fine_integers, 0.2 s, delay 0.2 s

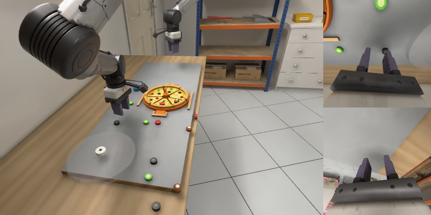R 208 -341 127, 0 0 -100, 64 -77 0, 35. L 283 216 73, 0 0 -100, 14 99 0, 34. Base. Camera -70 800 495, 26 -80 -54, -96 -27 -6
20783,-34086,12672,-29484,-10750,57,3511,28330,21579,7302,-2144,-31331,-3,3375,0,0,0

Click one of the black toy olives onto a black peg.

20770,-34110,12643,-29490,-10752,67,3511,31305,24297,5359,-1186,-31381,-2,3375,1,7,1
